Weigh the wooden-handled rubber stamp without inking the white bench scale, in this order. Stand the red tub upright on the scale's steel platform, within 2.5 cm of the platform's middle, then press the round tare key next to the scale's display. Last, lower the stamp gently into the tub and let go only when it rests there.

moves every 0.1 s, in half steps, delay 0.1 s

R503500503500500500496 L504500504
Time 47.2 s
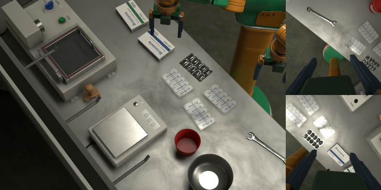C562 R514829486500600500401500513080e565778484 L596828442499600500401499512080e634785473

R504504496497500500500
R504508484493502499490
R504520465487504496500
R507534442480504494490
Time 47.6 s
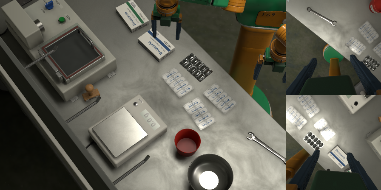C562 R515831482501600495401502514066e565779483 L596828443499600500401499512080e634785473

R508544424473506493500
R510548411469506492491
R511548407467506493500
R512548405467508496494e501518487
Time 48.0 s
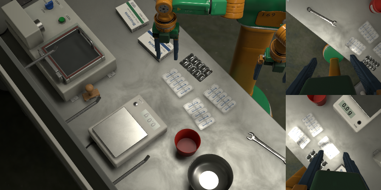C562 R516842464506597475402511517047e564783480 L596828442499600500401499512080e634785473

R512546405467508499500
R514546404466506500496
R514544404467506502500
R514544404469508503500 L503502503
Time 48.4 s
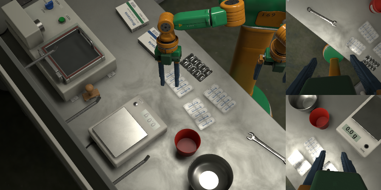C562 R518852443505589454403516519037e565788476 L596828443499600500401499512080e634785474

R514544404470508504500
R515542405469508506497
R517538409470506507500
R515534417475506509500
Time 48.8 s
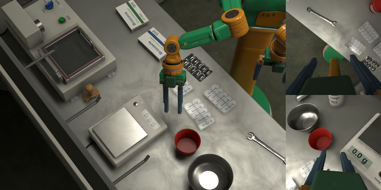C562 R521861423500578437404517521034e568796472 L595828442499600500401499512080e633786474

R513526436479506507500
R510516459486504506500
R506506480492502503500
R504500493
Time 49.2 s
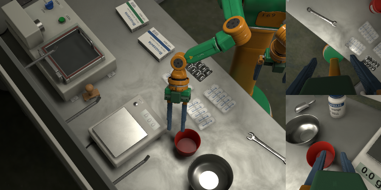C562 R522865413495571430404515522034e570801471 L595828442499600500401499512080e633786474

hold
R503500503
hold
R501504499
R503510492499500501497
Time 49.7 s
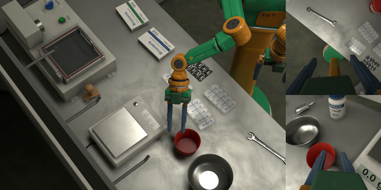C562 R522865413495570429404515522034e569802471 L595828442499600500401499512080e633786474

R503524486
R504538479500500500496
R503544480
R501540487
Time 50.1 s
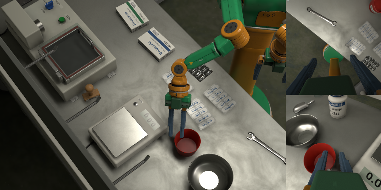C562 R522872409495570429404515522027e567807470 L595828442499600500401499512080e633786474

R503534494
R503526497
R503514500
R501504501
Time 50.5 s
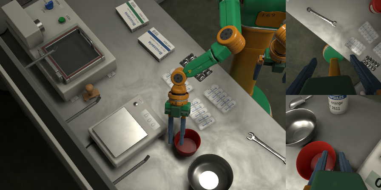C562 R522879407495570429404515522027e566811469 L595828442499600500401499512080e633786474

R503500503
R503500503499500501497
hold
R503498503500500500497
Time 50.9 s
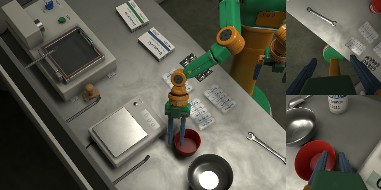C562 R522879407495570429404515522024e566812469 L595828442499600500401499512080e633786474

hold
R503498503500500500497
hold
R503498503500500500497
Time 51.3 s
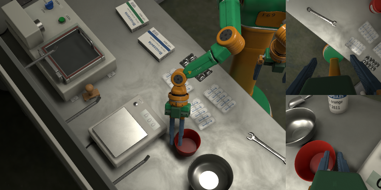C562 R522879407495570429404515522018e566812469 L595828442499600500401499512080e633786474

hold
R503498503500500500497
hold
R503500503500500500497
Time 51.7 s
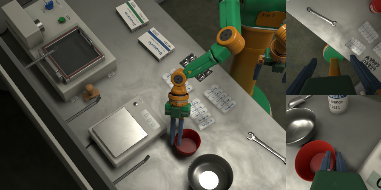C562 R522879407495570429404515522012e566812469 L595828442499600500401499512080e633786474

hold
R501500501500500500497
hold
R503498503
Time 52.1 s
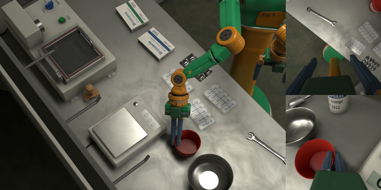C562 R522879407495570429404515522007e566812469 L595828442499600500401499512080e633786474

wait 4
R504498504
hold
R504498504
hold
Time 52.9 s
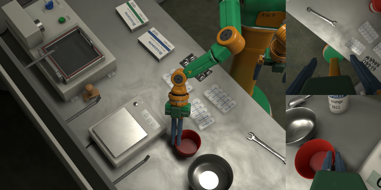C562 R523879407495570429404515522007e566811469 L595828442499600500401499512080e633786474

hold
hold
R500486503
R496472504
R489450506
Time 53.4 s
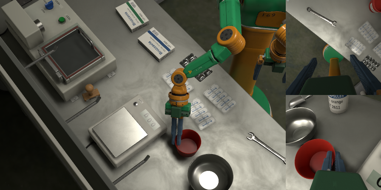C562 R522877407495570429404515522007e566810469 L595828442499600500401499512080e633786474

R479430510499502501500
R460422514499508501500
R441428517500514500500
R417454521500522500500
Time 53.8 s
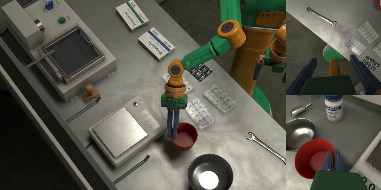C562 R516863409492570429404515525007e564802471 L596828442499600500401499512080e633786474

R402480524500530500500
R395496529499536501500
R395502529499536501500
R395502529500536503500
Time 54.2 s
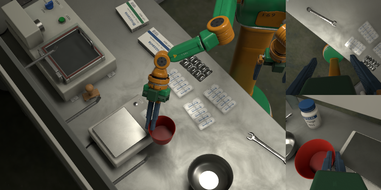C562 R495859414478570432412516545007e553803472 L595828442499600500401499512080e633786474

R397502530500536503500
R404502529499534501500
R417502524499530501500
R441500520499522501500
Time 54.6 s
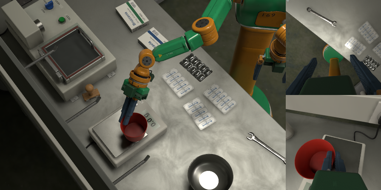C562 R475860419464571439424515563007e544807475 L595828442499600500401499512080e633786474

R465500513499514501500
R486498509
R499498504500504503500
hold
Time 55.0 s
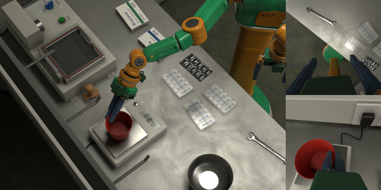C562 R466860422457571444431515571007e538810478 L595828442499600500401499512080e634786473

hold
R503508506
R501516507
R503518506
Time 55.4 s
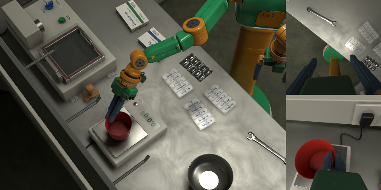C562 R466862422456570444432515572007e538811477 L595828442499600500401499512080e633786474

R504514504
hold
R506500506500498500520
hold
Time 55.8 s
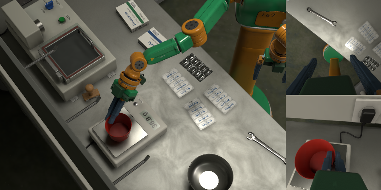C562 R466864422456570444432515572007e538812478 L595828442499600500401499512080e633786473

hold
hold
hold
hold
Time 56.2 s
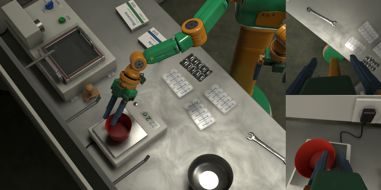C562 R466864422457570444431515571027e538812478 L595828442499600500401499512080e633786473

hold
hold
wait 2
R509488508
R513476513
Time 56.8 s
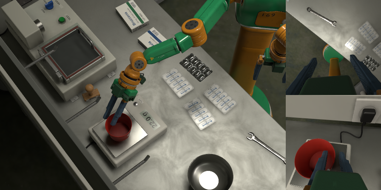C562 R466864422457570444431515571027e539812477 L595828442499600500401499512080e633786473

R521460521501500499500
R531452534506500497500
R550472552518500496500
R567504566530498493473
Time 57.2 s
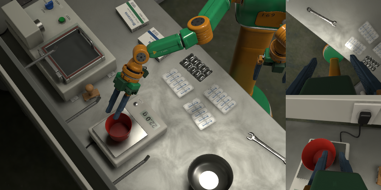C562 R470856427457572446432513572027e547803475 L595828442500600500401500512080e633786473

R568538568533496490500
R560560559530496490500
R547568547524498493500
R535566535516500496500e517518491
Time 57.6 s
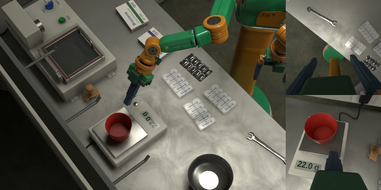C562 R483864440463584461430502572000e556803472 L596828442499600500401499512080e633786474

R523554523
R513542513
R507530507
R504520504
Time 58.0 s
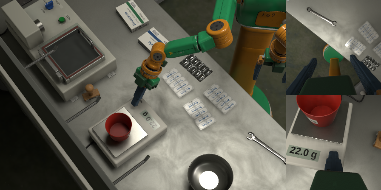C562 R487875443464586465431500572000e557806471 L595828442499600500401499512080e633786474

R503510503
hold
hold
hold
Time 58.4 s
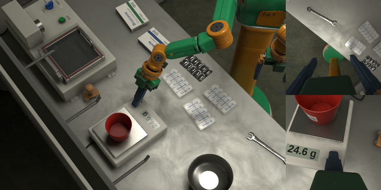C562 R487876443463586465431500572000e556807471 L596828443499600500401499512080e633786473

R503498503
R499484504
R482458513499502501500
R463440523496506504511
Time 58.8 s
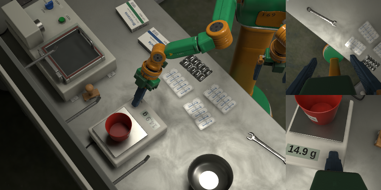C562 R486874443464586465431500572000e556804471 L595829442500600500401500512080e633786474

R441446537492510509500
R418464545490514513530
R405478550489516514500
R403486550489516514508
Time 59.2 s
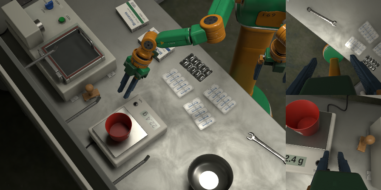C562 R471864451455582464437500577030e546802475 L596828443499600500401499512080e633786474

R410492545492516514500
R419494541493514513500
R444496531493510510500
R466498520494508509500
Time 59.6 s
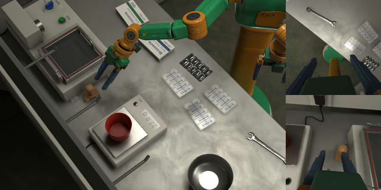C562 R453863460446576464445500583038e535805481 L595828442499600500401499512080e634786473

R487498510
R499498504500502503503
R501498501
hold
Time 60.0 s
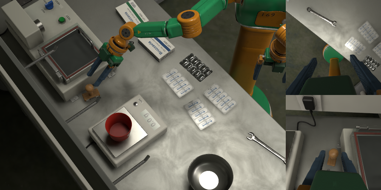C562 R449863462443574464447500585041e534806481 L595828442499600500401499512080e634786473

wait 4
R504498501
hold
hold
R499510501
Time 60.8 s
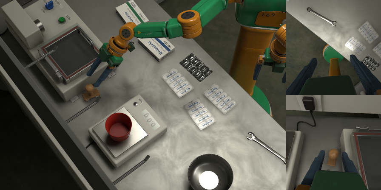C562 R449863462443574464447500585041e534806481 L595828442499600500401499512080e633786473

R494522500
R489534497
R486542494
R487540493497500500500
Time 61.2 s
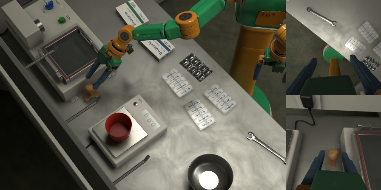C562 R447868461443574464447500585041e531812483 L595828442499600500401499512080e633786473

R490532493
R493524496
R496518499
R500510500
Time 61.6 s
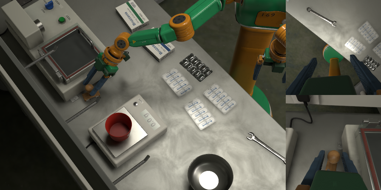C562 R444876459443573463447501585041e528817486 L595828442499600500401499512080e634786473

hold
hold
R504498501500500500496
hold
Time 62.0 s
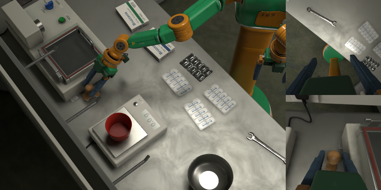C562 R444877459443573463447501585041e527818486 L595828442499600500401499512080e634786473

R504498504500500500496
hold
R504498504500500500496
hold
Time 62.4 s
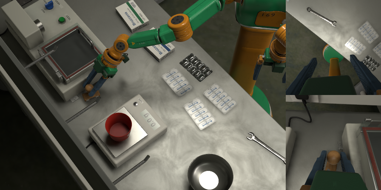C562 R444877459443574464447501585031e527818486 L595828442499600500401499512080e633786473

R504498501501500501496
hold
R506498503500500500496
R504498504
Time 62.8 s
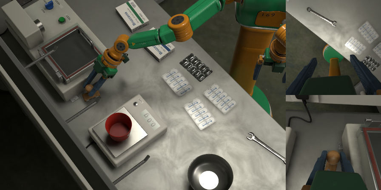C562 R444877459443574464447500585030e528818486 L595828442499600500401499512080e634786473

hold
hold
R506486503499498501500
R506472500
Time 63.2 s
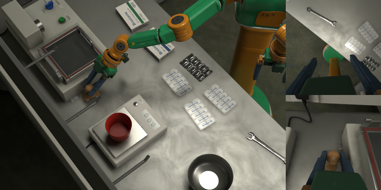C562 R444876459443574464447500585030e528817486 L595828442499600500401499512080e634786473

R510448493500496500500
R518430484500494500500
R528420469500490500500
R537418452499488501500
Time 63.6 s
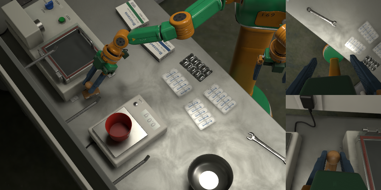C562 R446865456444574462444500583030e530809484 L595828442500600500401499512080e634786473

R542422440499488501500
R546430436499488501500
R551440429499486501500
R554448423499486501500
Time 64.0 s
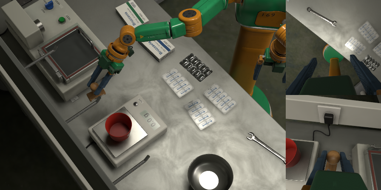C562 R454849443448574457437500577030e537802480 L595828442500600500401499512080e633786473

R558462419500486500500
R559476418500484500500
R556490423499484501500
R551500432497486500500
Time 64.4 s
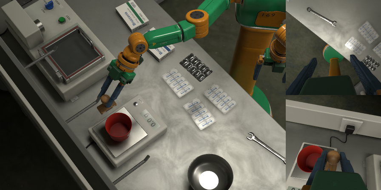C562 R466843425452574452429500570030e540803478 L595828442499600500401499512080e633786473

R538504453497490500500
R524504473
R514500489499496499500
R508498500500498500500
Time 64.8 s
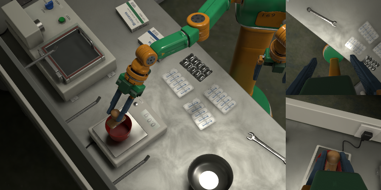C562 R472844415455573449425500566030e539805478 L595828442499600500401499512080e633786474

hold
hold
R504500504
hold
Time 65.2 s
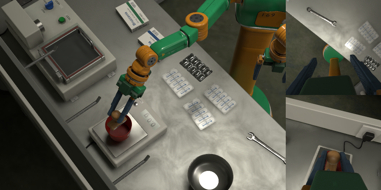C562 R472844415456574449424500566030e539805478 L595828442499600500401499512080e633786474

R506506506500500500509
R507518507
R510534507
R509548506
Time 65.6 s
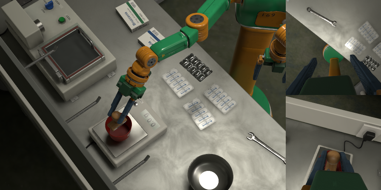C562 R473846415456574449424500566031e541806477 L595828442499600500401499512080e633786474

R507550504
R506548506500500500509
R506538506
R506524506
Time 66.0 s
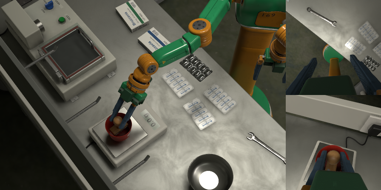C562 R473857415455573449425500566031e543811475 L595828442499600500401499512080e633786474

R506512506
R506510506
R504508504
R504506504500498500509
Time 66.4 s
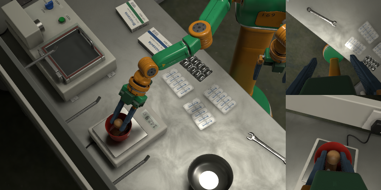C562 R473860415455573449425500566031e543812475 L596828443499600500401499512080e633786474

hold
hold
R503500503
hold
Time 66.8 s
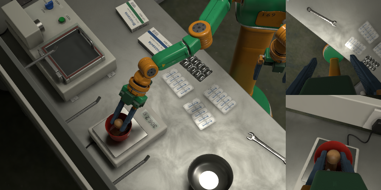C562 R473861415456573448424500565031e542812475 L595829442499600500401499512080e633786473

hold
hold
hold
hold
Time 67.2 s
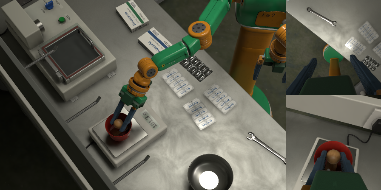C562 R473861415456573448424500565031e542812475 L595828442499600500401499512080e633786474

R506496506
hold
hold
hold
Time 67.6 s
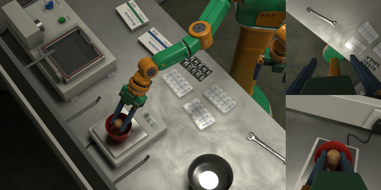C562 R473861415456573448424500565031e543812475 L595828442499600500401499512080e633786474

R503502506
R503504506
R504502504
hold
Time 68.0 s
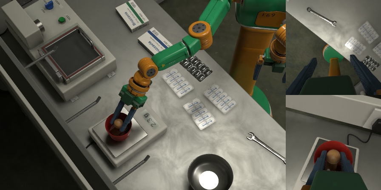C562 R473861415456573448424500565031e543812475 L595828442499600500401499512080e633786474

hold
hold
R504500504500500500515
hold
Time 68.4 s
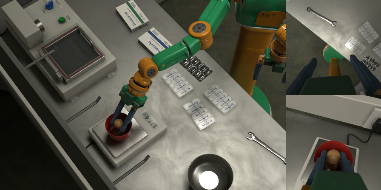C562 R473861415456573448424500565031e543812475 L595828442499600500401499512080e633786473

hold
hold
R504496504
R509486508
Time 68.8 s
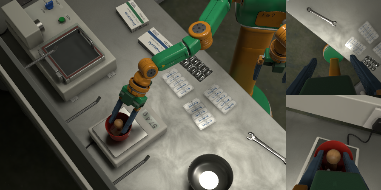C562 R473861415456573448424500565046e543812475 L595828442499600500401499512080e633786474

R513476513
R518458521
R524442530
R531428537
